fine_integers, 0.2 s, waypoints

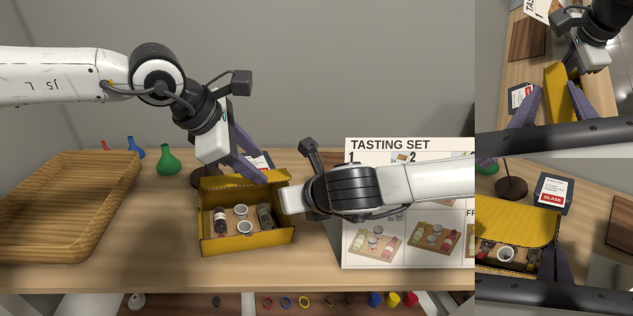R 557 -116 107, 67 14 -73, 24 -97 3, 2. L 527 -36 233, 34 -54 -77, -93 -10 -34, 54. Base. Camera 158 1 499, 83 1 -56, 1 -100 0
55693,-11599,10733,-28500,-3630,-11239,206,52700,-3567,23349,19922,-20009,9902,5428,0,0,0

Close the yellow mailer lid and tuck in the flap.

55560,-11601,10402,-28269,-3288,-11748,303,52749,-3569,23292,19928,-20026,9920,5424,-1,-1,3
